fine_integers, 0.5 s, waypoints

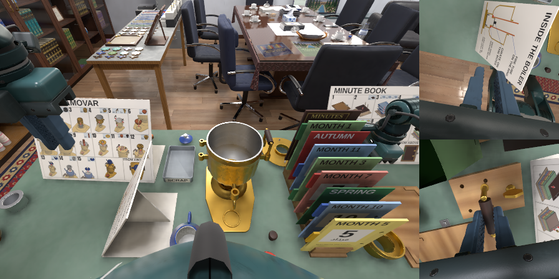R 488 -478 127, 1 0 -100, 100 -1 1, 15. L 339 258 380, 1 0 -100, 0 -100 0, 16. Base. Head 0 45. Camera 111 0 611, 71 0 -70, 0 -100 0
48835,-47758,12682,22331,22017,79,1453,33887,25777,38000,31388,20,103,1592,0,0,0,10,7815

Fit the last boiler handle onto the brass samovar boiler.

49749,-49301,18202,15018,27578,86,0,33897,25767,37998,31389,19,103,1593,-4,-10,0,16,7812
